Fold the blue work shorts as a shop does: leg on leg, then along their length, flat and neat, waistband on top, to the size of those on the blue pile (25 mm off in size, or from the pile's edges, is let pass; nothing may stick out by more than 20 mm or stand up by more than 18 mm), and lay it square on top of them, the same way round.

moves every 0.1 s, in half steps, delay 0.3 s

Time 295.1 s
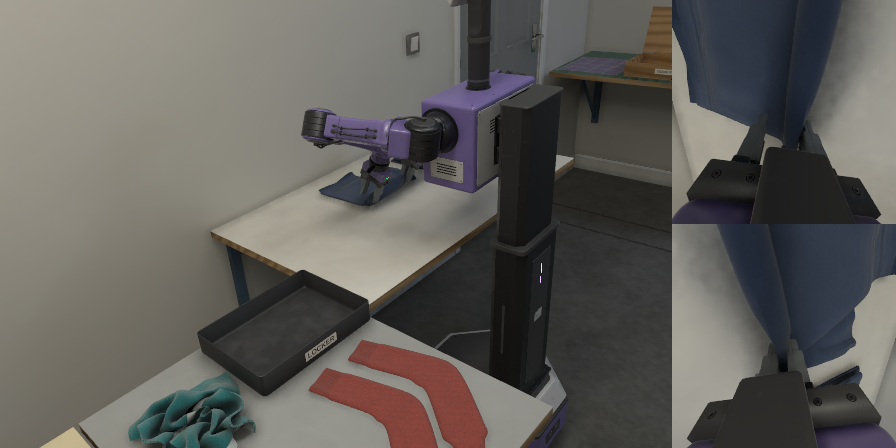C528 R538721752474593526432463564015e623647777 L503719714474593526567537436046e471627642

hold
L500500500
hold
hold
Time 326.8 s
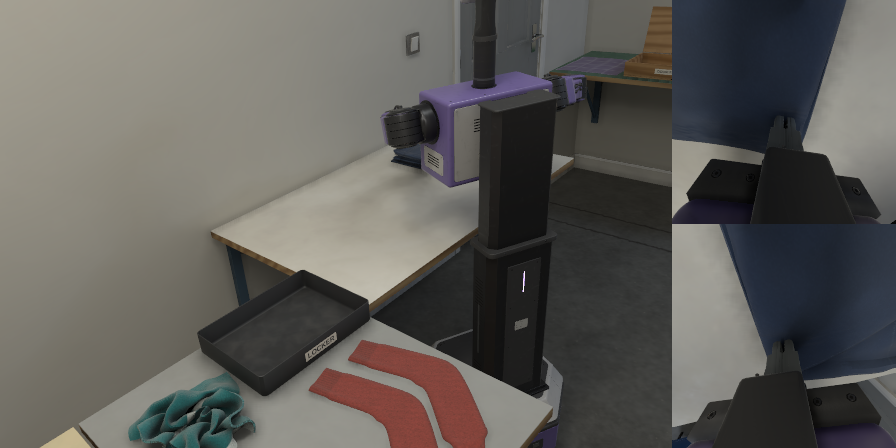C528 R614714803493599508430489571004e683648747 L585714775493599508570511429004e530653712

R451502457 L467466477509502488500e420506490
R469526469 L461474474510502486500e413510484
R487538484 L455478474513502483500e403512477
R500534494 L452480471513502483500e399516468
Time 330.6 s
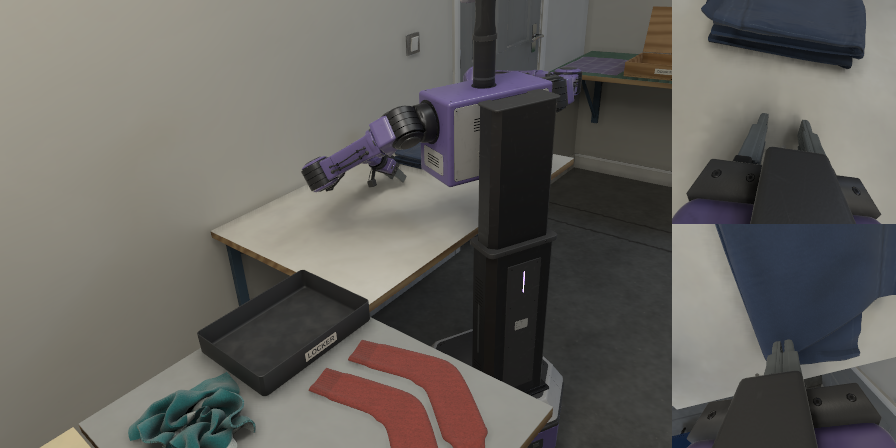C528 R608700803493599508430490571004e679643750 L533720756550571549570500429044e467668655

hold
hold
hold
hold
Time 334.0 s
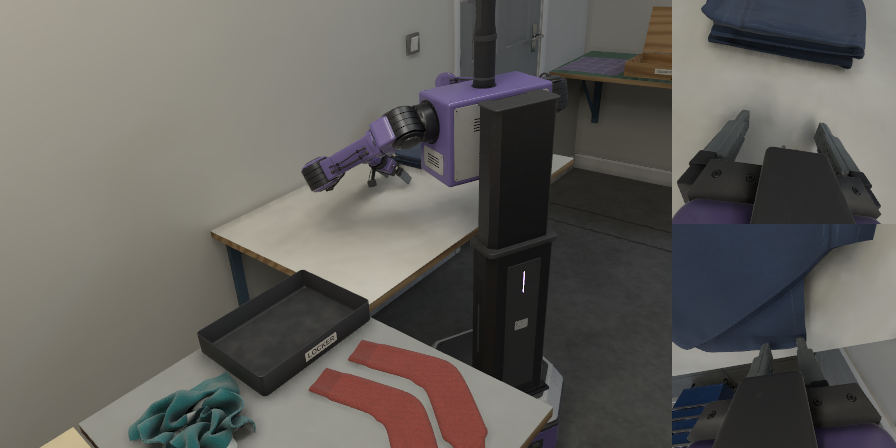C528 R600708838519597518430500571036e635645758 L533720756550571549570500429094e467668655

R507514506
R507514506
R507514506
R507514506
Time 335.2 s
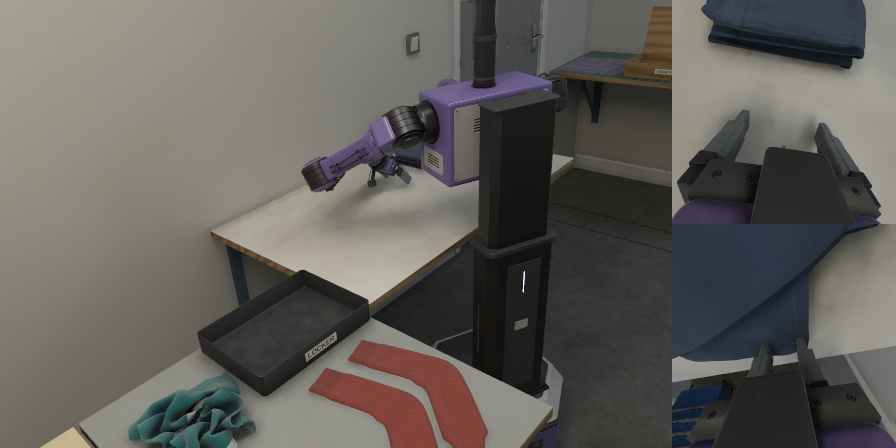C528 R602715840519597518430500571036e630647757 L533720756550571549570500429094e467668655

R494460499
R486446497
R471444493
R463450491
R467466492
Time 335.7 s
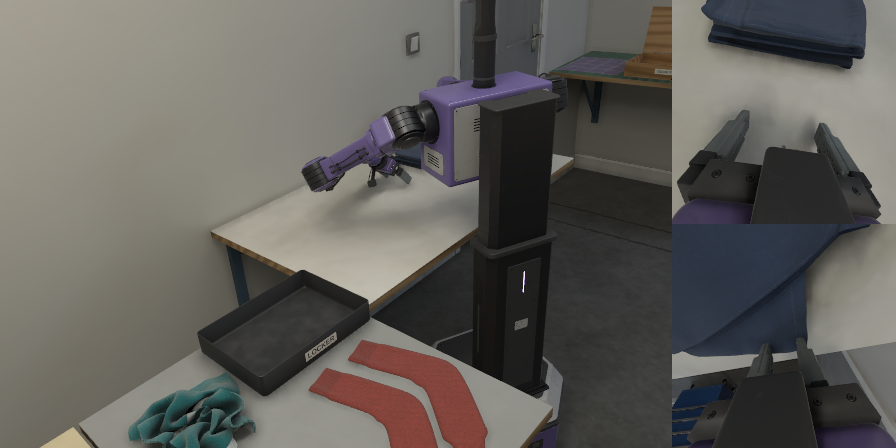C528 R602711840519597518430500571036e631646757 L533720756550571549570500429094e467668655

R481482495
R490494498
hold
R500500500
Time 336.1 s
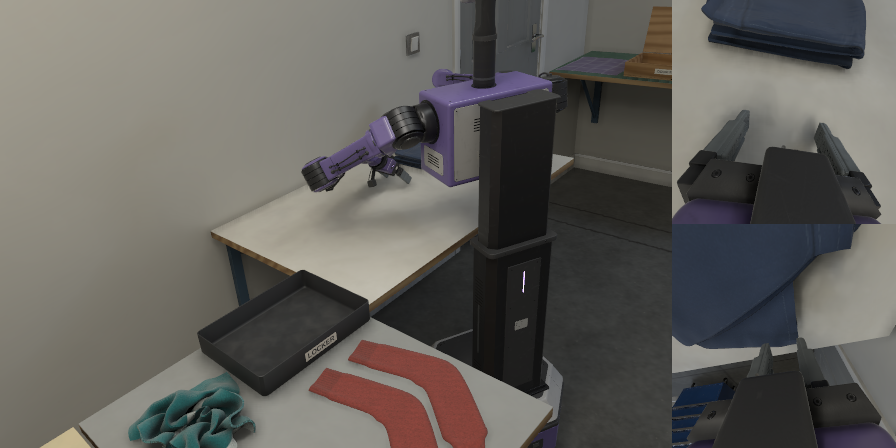C528 R597704839519596518430500571036e630643757 L533720756550571549570500429094e467668655

hold
R486500498501500504492
R462502494503500511500e502508499
R432504491507498520492e504512501
R408506489509498529492e504514499
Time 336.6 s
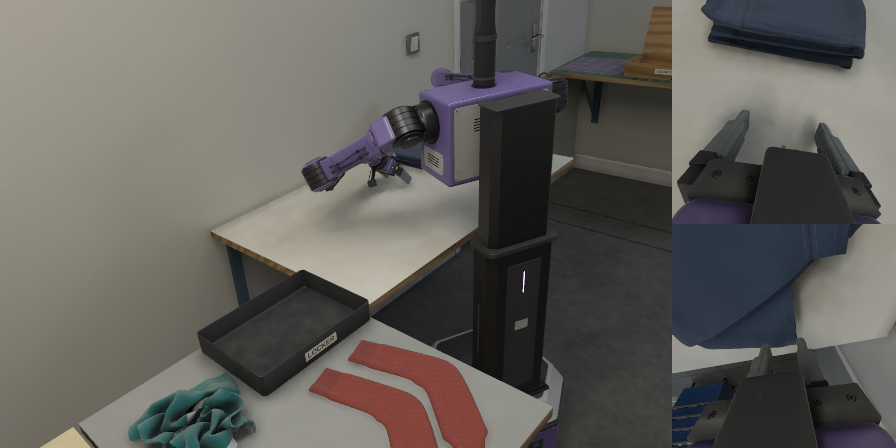C528 R596703839519597518430500571036e629642757 L533720756550571549570500429094e467668655

R392506487510496534492e499514498
R384506485511496538492
R386506485509496535493
R396504486510498534495
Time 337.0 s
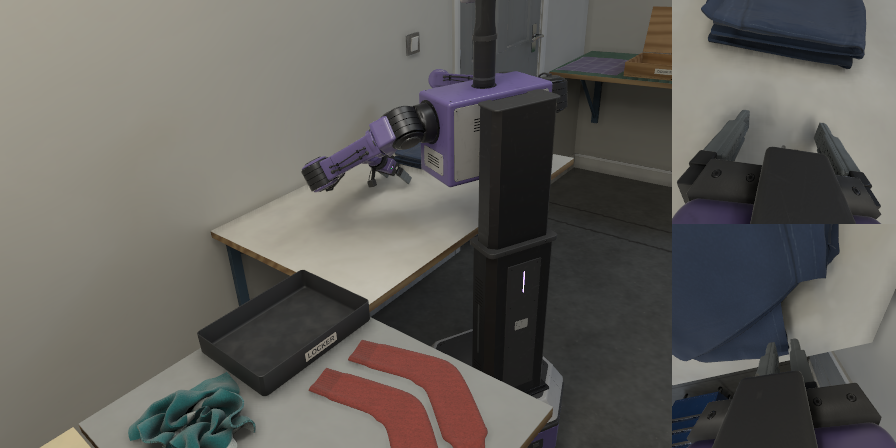C528 R588704838510597521430492571020e630644757 L533720756550571549570500429094e467668655

R421504488506498524500
R450502493504498516500
hold
hold
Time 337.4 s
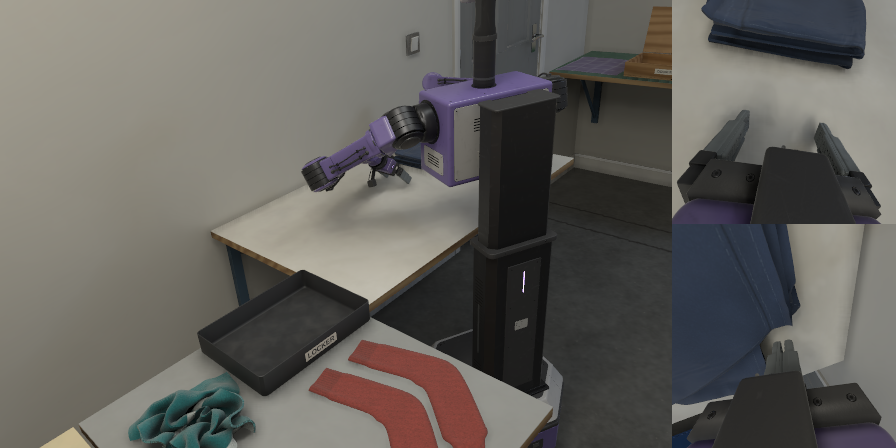C528 R572705836494596526431477569004e628645757 L533720756550571549570500429094e467668655

hold
hold
R502514499
R504526499
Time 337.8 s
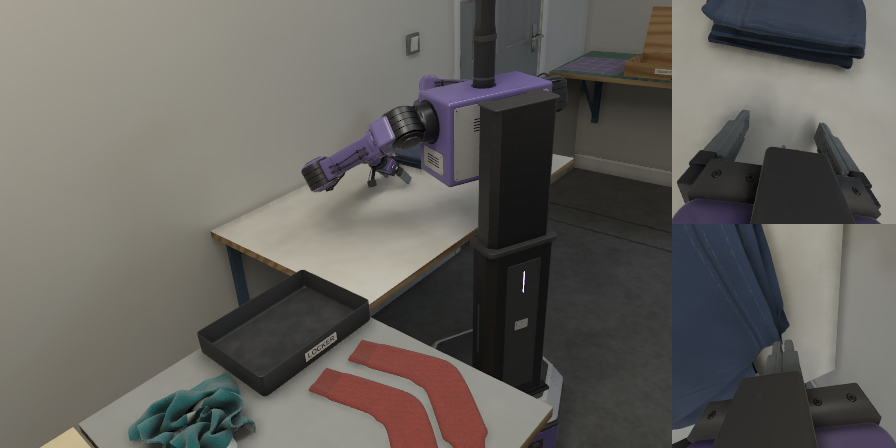C528 R564705835485595528433470568004e627646756 L533720756550571549570500429094e467668655

R504534501
R503532503
R499528506
R497526505
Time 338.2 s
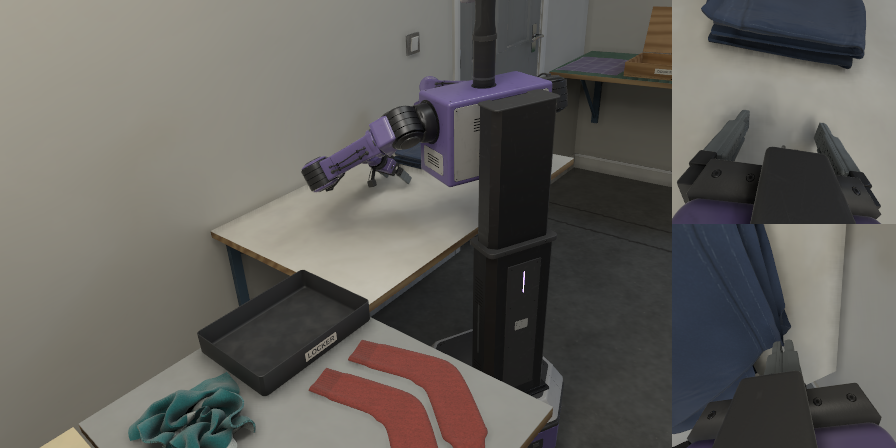C528 R564707834485595528433469568004e627647756 L533720756550571549570500429094e467668655

R494522507
R494520507
R495518505
R497514503
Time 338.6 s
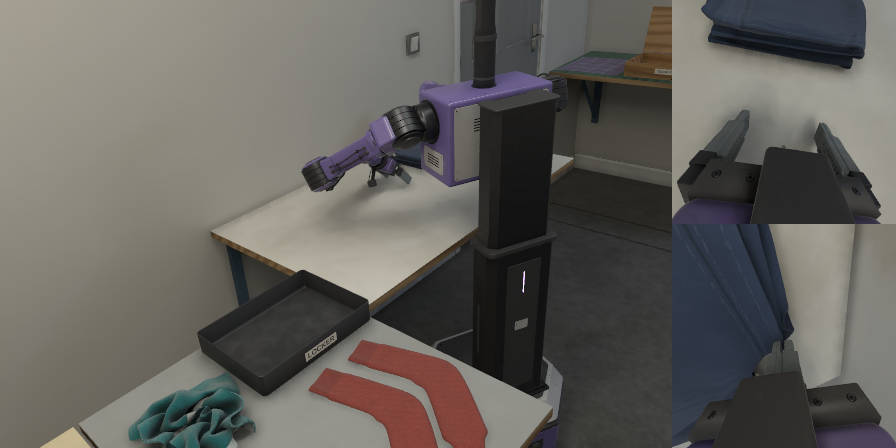C528 R564712835485595528433469568004e625648755 L533720756550571549570500429094e467668655

hold
R500508502
hold
hold
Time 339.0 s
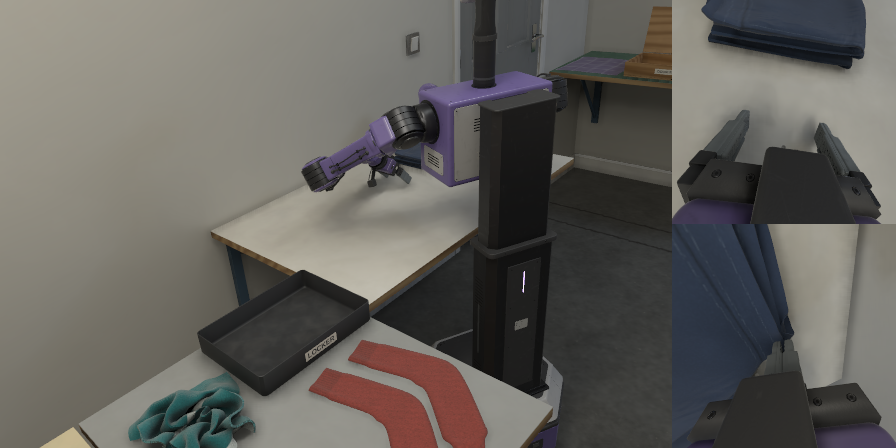C528 R563714836485595528433469568004e620649754 L533720756550571549570500429094e467668655

hold
hold
R500496502
R500482502
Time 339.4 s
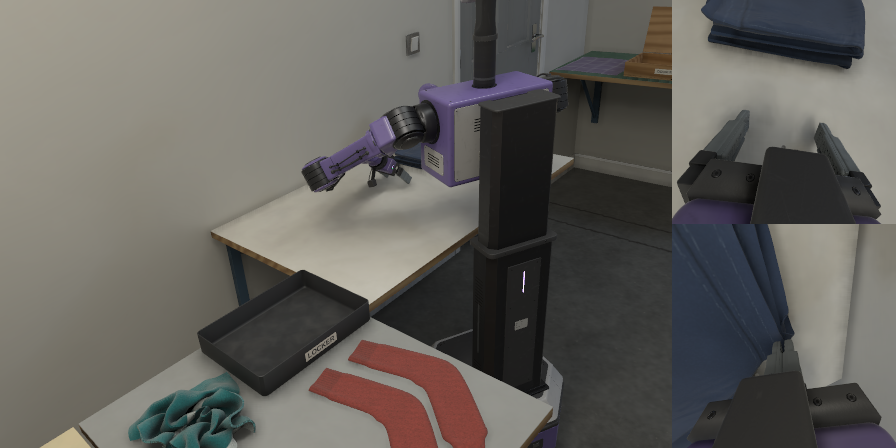C528 R563714836485595528433469568004e619649753 L533720756550571549570500429094e467668655

R496462499
R492446492e532488512
R478440474498500500500
R466446456496500501500
R449460441492500498500
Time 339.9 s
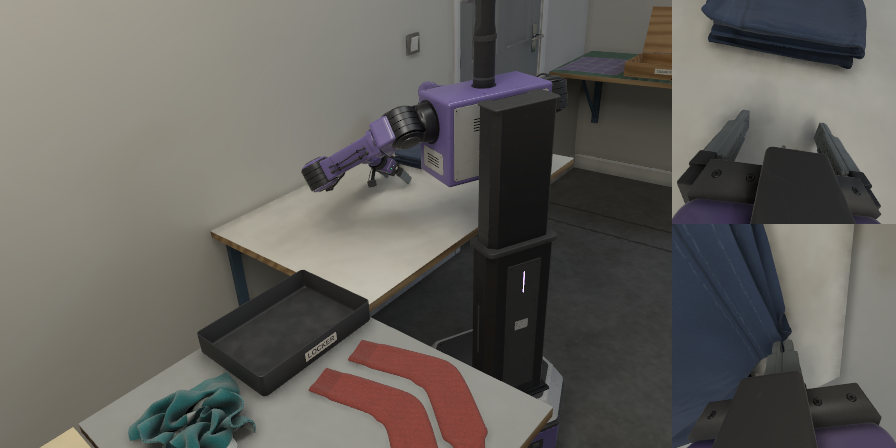C528 R563711836485595528433469568004e621648754 L532720756550571549570500429094e467668655

R436476428488498497500
R426488419488498497500
R421494416488498499500e466502487
R421500416490498499500
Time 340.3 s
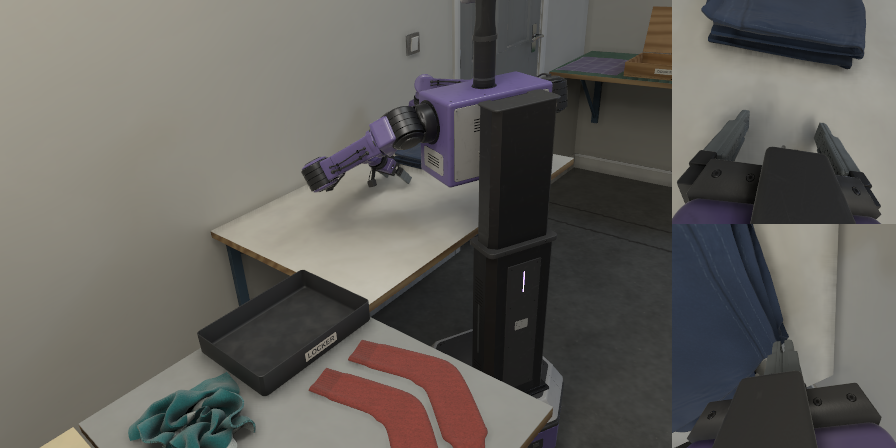C528 R557703830485595526433471568004e625646756 L533720756550571549570500429094e467668655

R424506418490498499500
R432512429492498500500
R441516439492498500500
R460512461
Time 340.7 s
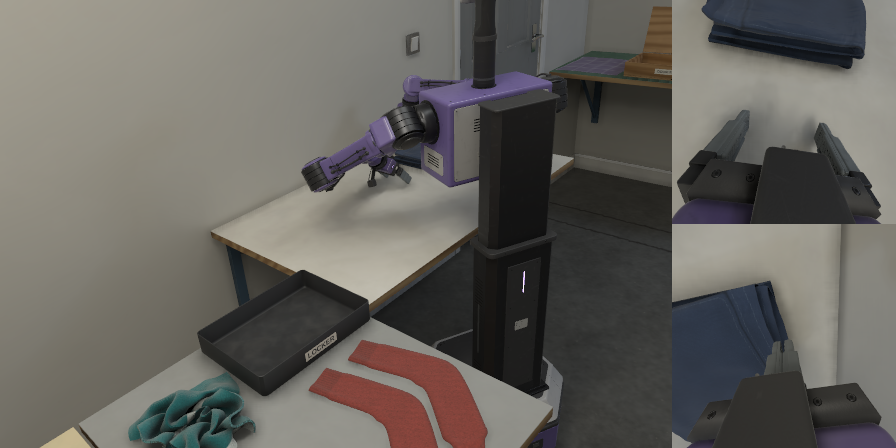C528 R545702817486597520432476569004e620645754 L532720756550571549570500429094e467668655

R479508478496500501500
hold
hold
hold
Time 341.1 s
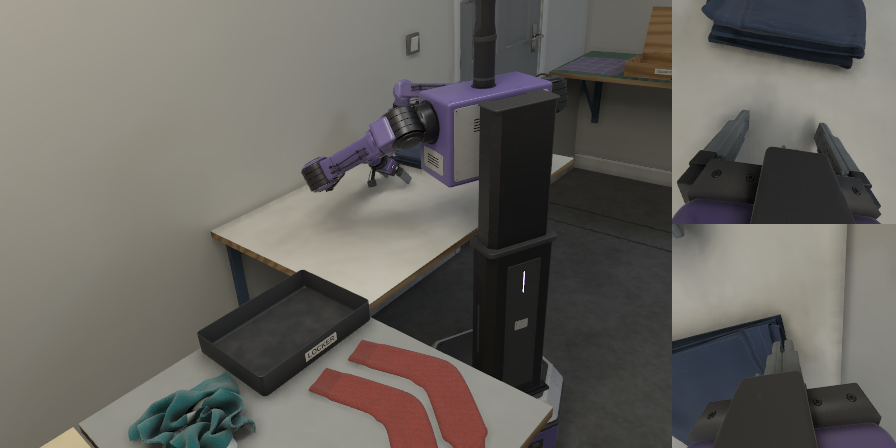C528 R536704808486598516431479569004e614645752 L532720756550571549570500429094e467668655

hold
R499514498
R497526497
R495536497
R494534499
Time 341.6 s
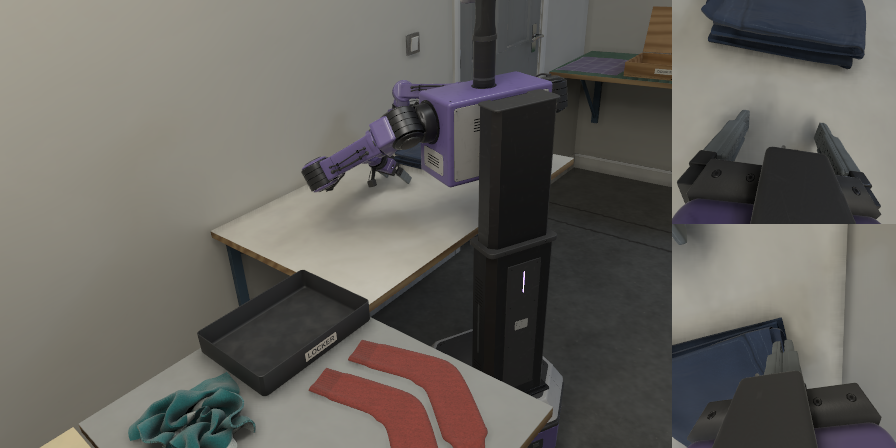C528 R536705807485598515432479570004e613646751 L533720756550571549570500429094e467668655

R494530500
R495524503
R495522505
R497520505
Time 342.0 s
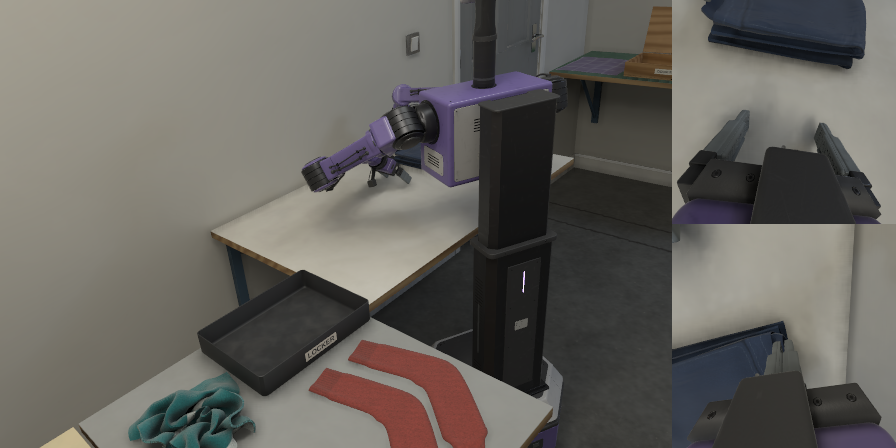C528 R535709807485598515432479570004e611647750 L533720756550571549570500429094e467668655

R497518503
R497514503
R498510501
hold
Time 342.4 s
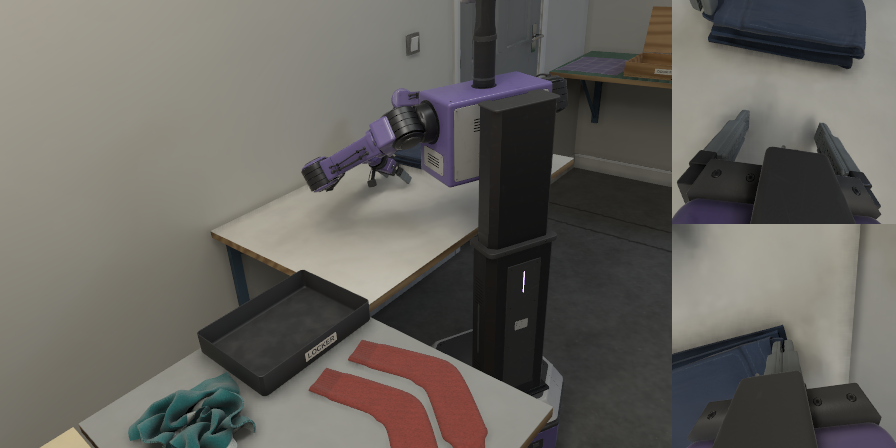C528 R534713807485598515432479570004e608648748 L533720756550571549570500429094e467668655

hold
hold
R500490500
R500478500
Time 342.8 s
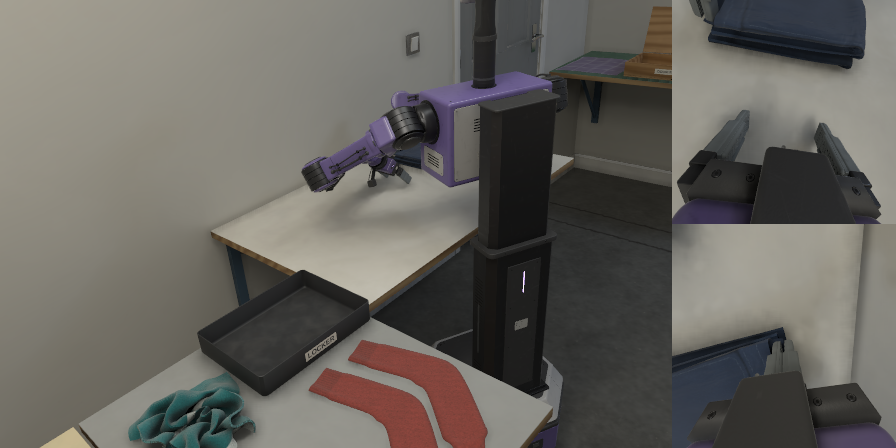C528 R534715807485598515432479570004e606649747 L533720756550571549570500429094e467668655

R504456501e519492513
R509438498
R524422496
R538416495
R536436495
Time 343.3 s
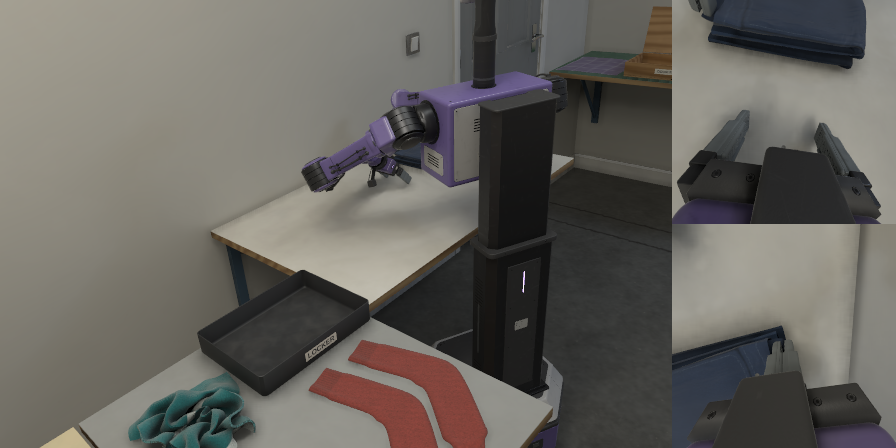C528 R534712808485598515432479570004e608648748 L532720756550571549570500429094e467668655

R526462496
hold
hold
hold
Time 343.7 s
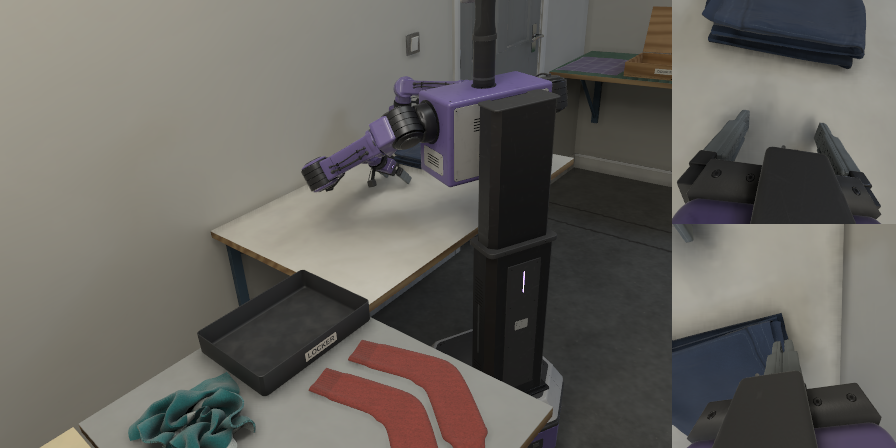C528 R537701807485598515432479570004e617645753 L532720756550571549570500429094e467668655

R500500500
R507496496500500500540 L500496498
R522490487499500498540 L498488493497500503500
R538484475499500498540 L495480488497500505500
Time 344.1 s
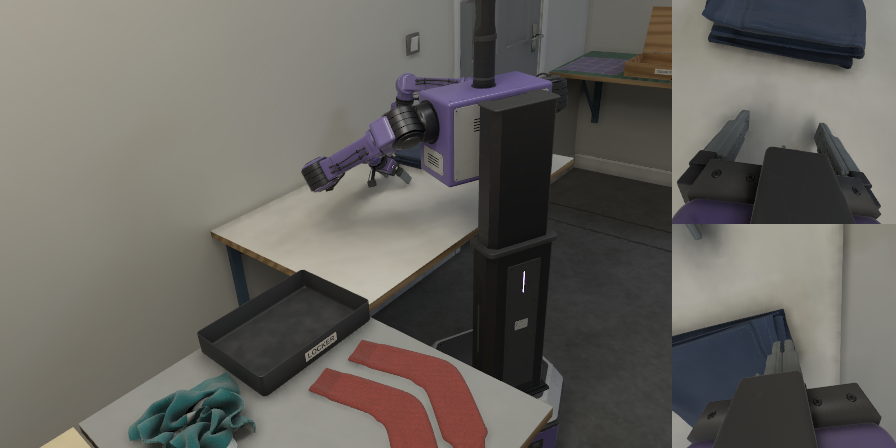C528 R540698807485598515432479570004e619644754 L532720756550571549570500429094e467668655

R552478466499500498540e573502521 L493474486494500507500
R562476458497500497540e586502518 L494470484494500507500
R570474454497500497513e591500515 L494466482492500508500
R577472450e596496512 L491462479491500510500
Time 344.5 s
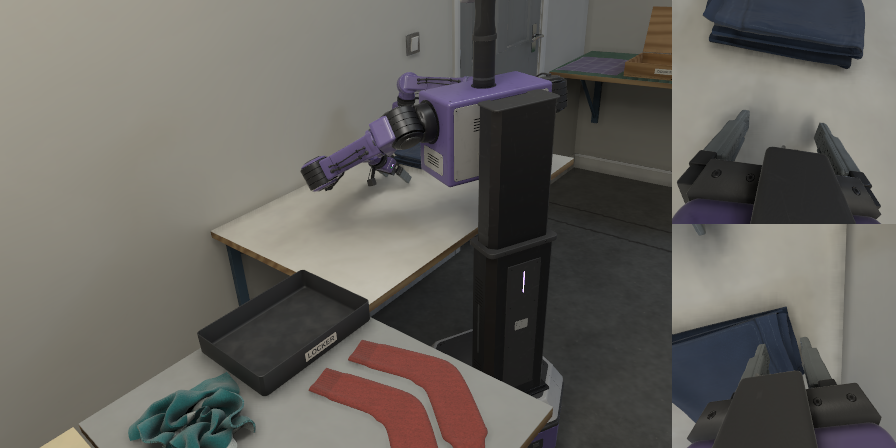C528 R541698806486598515431480570046e623644755 L532720755550571549570500429094e466667655

R582472445495500497500 L489460477489500510500
R589472442 L490460475489500510500
R592474441495500497500 L490458475489500510500
R596476438495500495500e599486492 L488458474489500512500e490476498
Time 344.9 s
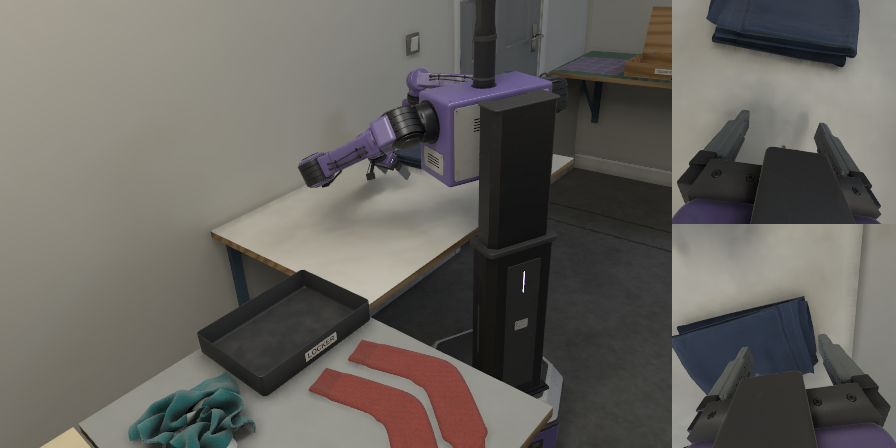C528 R551694799487598514431481570094e637644758 L531715753547575546570500429094e464664654

R596476438495500495500e599486486 L488456474489500512500e492478500
R599478437495500495500e596490481 L487456472489500512500
R599478437495500497500 L487458472489500512500
R598480439493500496500 L487458472489500512500
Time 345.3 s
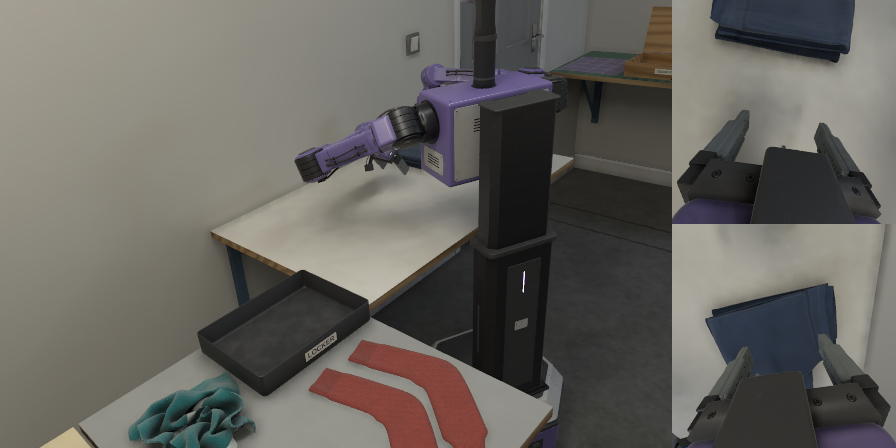C528 R564690791488598513431483570094e653641759 L529708749543580542570500429094e462659654

R596482440 L487458472489500512500
R593486443495500495500 L487460472489500512500
R591488445495500495500 L486462474489500512500
R586488448495500495500e575492457 L488466474489500512500
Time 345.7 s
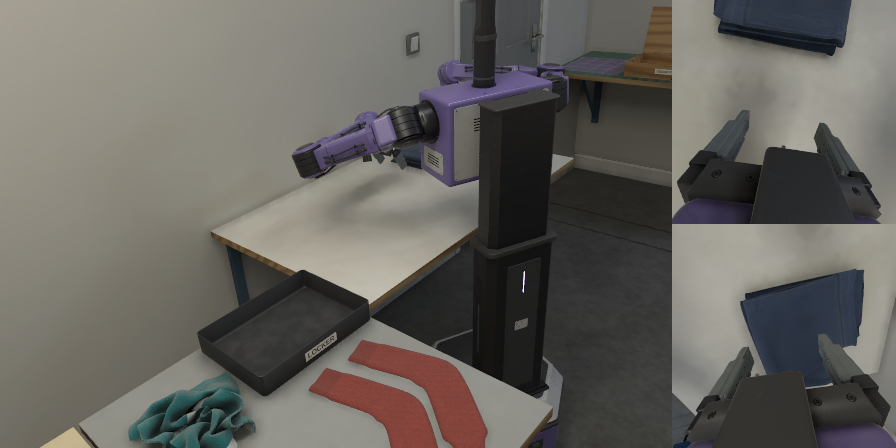C528 R582686780490599511431486571094e668639755 L527701744537586537570500429094e461655654

R578490452 L489468477489500510500
R571492456495500497500 L491472479490500508500
R563494463 L490476481492500508500
R549496471 L491482485
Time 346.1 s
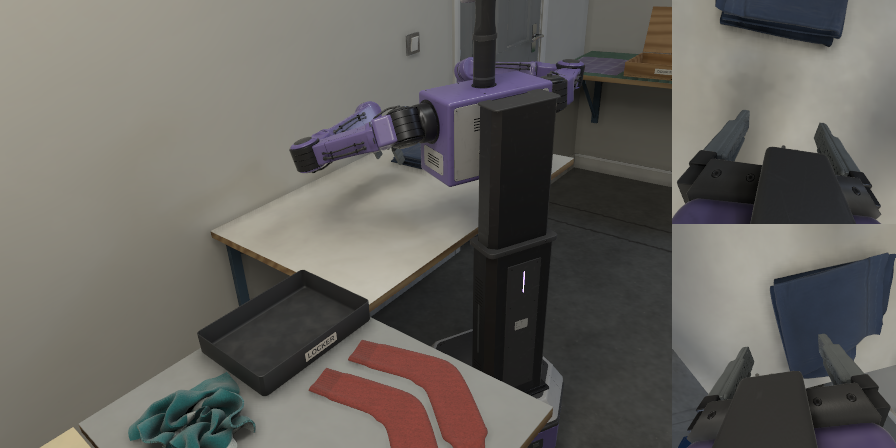C528 R596683771492599509431488571094e682637749 L525695740531590531570500429094e460651654

R529498483
hold
hold
hold
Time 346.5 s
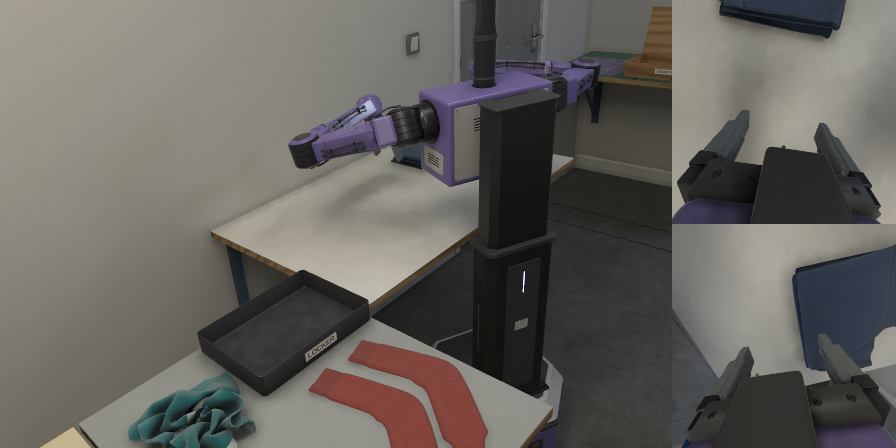C528 R606682765493600507431490571094e691636742 L524690737527592527570500429094e459648654

hold
hold
hold
hold
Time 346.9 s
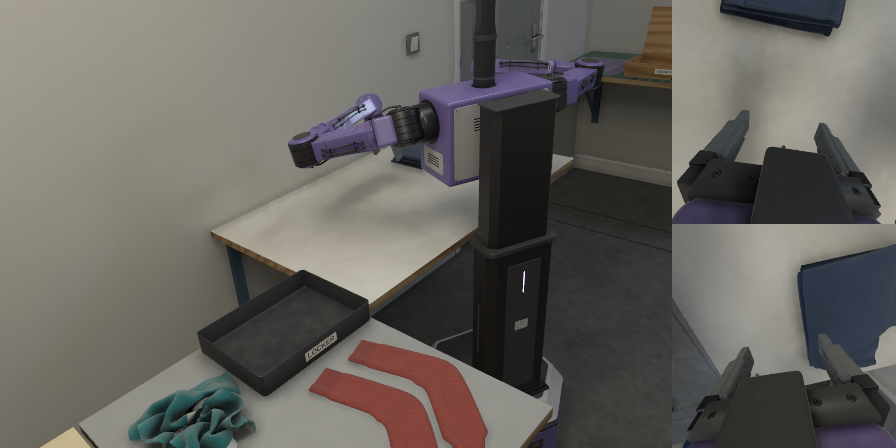C528 R608682764494600506430491571094e693635741 L523690736527593527571500429094e459647654

hold
hold
hold
hold
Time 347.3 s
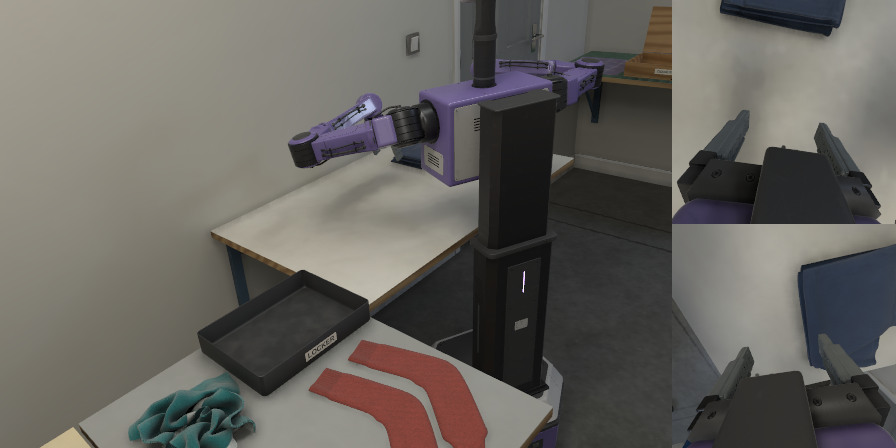C528 R608682764494600506431491571094e693635741 L523690736527593527570500429094e459647654

hold
hold
hold
hold
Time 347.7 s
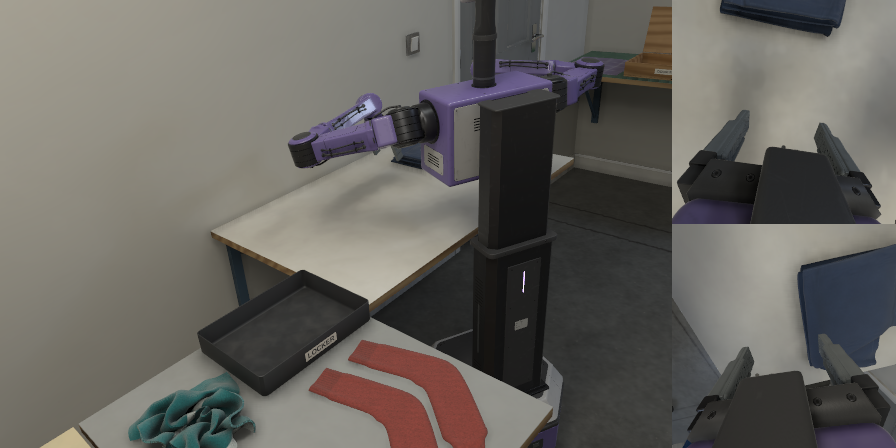C528 R608682764494600506431491571094e693635741 L523690736527593527570500429094e459647654

done
